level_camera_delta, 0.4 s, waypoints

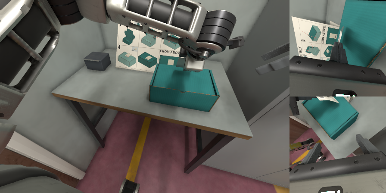R 350 158 297, -42 82 39, 68 0 73, 100. L 167 196 395, 19 62 76, -15 79 -60, 0. Base. Head 17 45. Camera 1214, 0 71 71, 100 0 0

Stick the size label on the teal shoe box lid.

R500500500 L499526496 B500500500
